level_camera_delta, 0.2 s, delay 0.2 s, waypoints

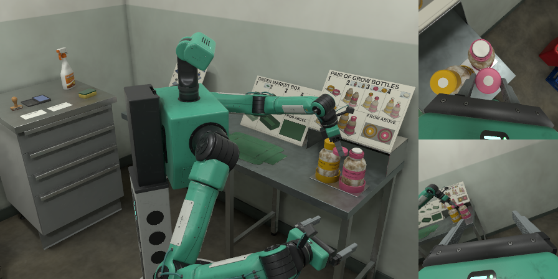R 314 703 848, 80 7 60, 59 12 -80, 110. L 514 771 1452, 41 91 -5, -12 0 -99, 57. Base. Camera 968, -1 44 90, 100 2 0

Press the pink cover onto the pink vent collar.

R500500500500500500500 L540482517500501499485 B500500500
